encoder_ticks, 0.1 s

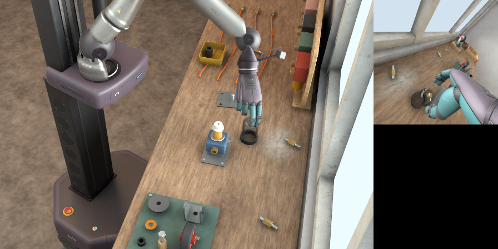R joints -51 41 -40 90 -14 46 83, 589 120 115, 0 1 -100, 61 -79 -1, 62, tips 15 9 124, 24 85 125, 7 86 125, -10 40 66, -21 39 60. Torso joints 682. Base. Camera 1037 -911 1179, -39 58 -71, 82 57 1
1467,2516,1597,3072,1887,2566,2994,62,15,9,124,24,85,125,7,86,125,-10,40,66,-21,39,60,682,0,0,2048

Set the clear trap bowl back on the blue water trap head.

1471,2557,1604,3087,1895,2519,3016,64,15,7,124,24,86,125,7,86,125,-10,40,67,-21,38,60,682,0,0,2048
